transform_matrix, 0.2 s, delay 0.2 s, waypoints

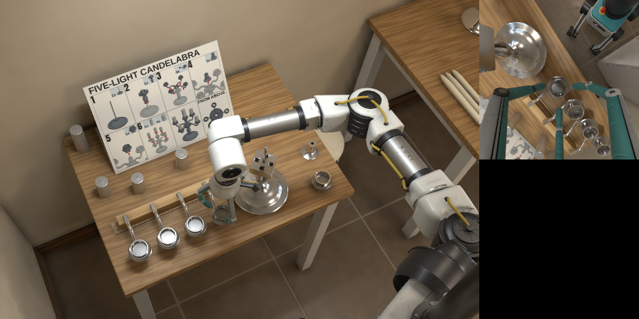R 554 -51 126, 5 -2 -100, -9 100 -2, 63, tips 0 -38 200, 33 19 199, -33 19 200. Base. Camera 100 443 1552, 32 -39 -86, -73 -69 4
matrix: -0.995 -0.087 0.053 0.554 -0.088 0.996 -0.020 -0.051 -0.051 -0.024 -0.998 0.126; gripper: 0.063; thumb: 0.000 -0.038 0.200; index: 0.033 0.019 0.199; middle: -0.033 0.019 0.200
base: 0.000 0.000 0.000

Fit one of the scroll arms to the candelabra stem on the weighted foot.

matrix: -0.995 -0.087 0.055 0.554 -0.089 0.996 -0.018 -0.051 -0.054 -0.023 -0.998 0.116; gripper: 0.064; thumb: 0.000 -0.039 0.200; index: 0.033 0.019 0.200
